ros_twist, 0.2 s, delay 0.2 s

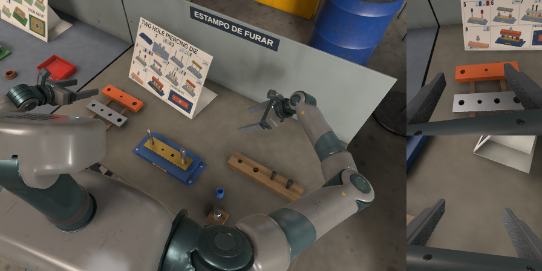R 696 -165 114, 7 67 -74, 100 -9 0, 98. L 567 477 206, 81 -13 -57, -15 -99 0, 100. Base. Camera -22 -252 1051, 52 20 -83, 34 -94 -1

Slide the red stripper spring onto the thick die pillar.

right_twist: {linear: {x: 0.092, y: -0.102, z: -0.024}, angular: {x: 0.18, y: -0.11, z: -1.02}}
right_gripper: {position: 0.098}
left_twist: {linear: {x: 0.000, y: 0.000, z: 0.000}, angular: {x: 0.00, y: 0.00, z: 0.00}}
left_gripper: {position: 0.100}
cmd_vel: {linear: {x: 0.000, y: 0.000}, angular: {z: 0.00}}
